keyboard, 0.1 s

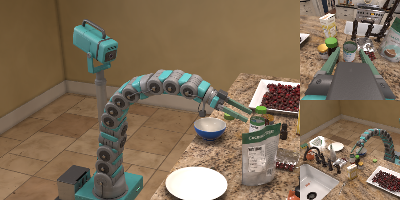R 345 719 1502, 85 37 -37, -40 0 -92, 64. Camera 1755, -1 40 92, 100 3 0

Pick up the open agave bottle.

> d11 f5 s5
